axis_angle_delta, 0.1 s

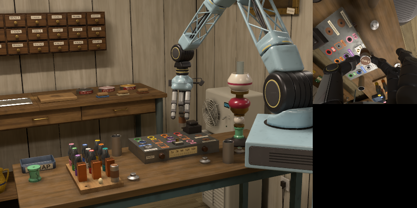R 546 -433 232, 0 3 -100, -16 99 3, 26, tips 0 -24 175, 30 96 176, 0 25 178, -30 106 171. Base. Camera 44 1346 669, 33 -92 -21, -94 -33 -3

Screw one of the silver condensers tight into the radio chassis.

position: -3.1 -5.5 0.5; rotation: -0.02 -0.01 1.00 4.7; gripper: 1.2; thumb: 0.0 4.0 -2.3; index: 0.0 0.0 0.0; middle: 0.0 -6.1 -4.3; ring: 0.0 0.2 -0.1
base: 0.0 0.0 0.0
